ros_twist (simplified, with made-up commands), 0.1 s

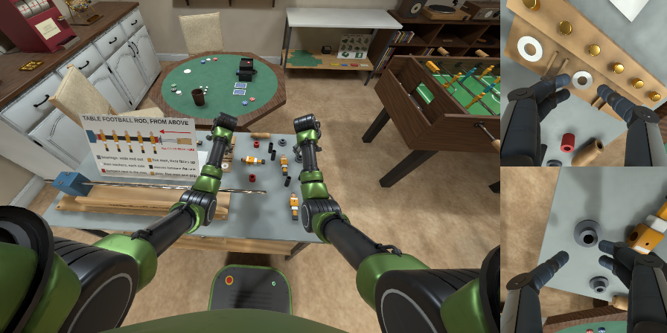R 709 -224 839, 10 6 -99, -50 87 0, 40, tips 0 -29 145, 12 28 146, -12 28 146. L 713 171 827, 0 0 -100, 87 49 0, 36, tips 0 27 145, 12 -26 147, -12 -26 147. Base. Camera 107 4 1543, 57 4 -82, 6 -100 0

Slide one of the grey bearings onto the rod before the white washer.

right_twist: {linear: {x: -0.011, y: 0.000, z: -0.043}, angular: {x: 0.00, y: 0.00, z: 0.00}}
right_gripper: {position: 0.040}
right_thumb: {thumb_x: 0.000, thumb_y: 0.000, thumb_z: 0.000}
right_index: {index_x: 0.000, index_y: 0.000, index_z: 0.000}
right_middle: {middle_x: 0.000, middle_y: 0.000, middle_z: 0.000}
left_twist: {linear: {x: -0.008, y: -0.001, z: -0.049}, angular: {x: 0.00, y: 0.00, z: 0.00}}
left_gripper: {position: 0.036}
left_thumb: {thumb_x: 0.000, thumb_y: 0.000, thumb_z: 0.000}
left_index: {index_x: 0.000, index_y: 0.000, index_z: 0.000}
left_middle: {middle_x: 0.000, middle_y: 0.000, middle_z: 0.000}
cmd_vel: {linear: {x: 0.000, y: 0.000}, angular: {z: 0.00}}
